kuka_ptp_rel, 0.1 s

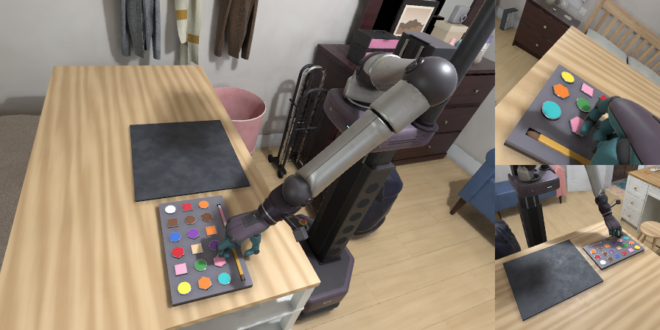R joints -62 72 -34 88 39 -6 24, 583 315 921, 14 8 -99, 99 -7 13, 28, tips 16 16 109, 16 74 109, 7 44 68, -10 41 61, -22 41 54. Torso joints 855. Base. Camera 788 699 1591, -34 -69 -64, -93 33 14

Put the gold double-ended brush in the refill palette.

PTP_REL {A1 -1.01, A2 -2.91, A3 -0.70, A4 2.79, A5 -0.61, A6 1.27, A7 -0.71}
GRIP(39.1)
SET_thumb({thumb_x 0.6, thumb_y 2.3, thumb_z -0.5})
SET_ring({ring_x 0.0, ring_y 0.3, ring_z 1.1})
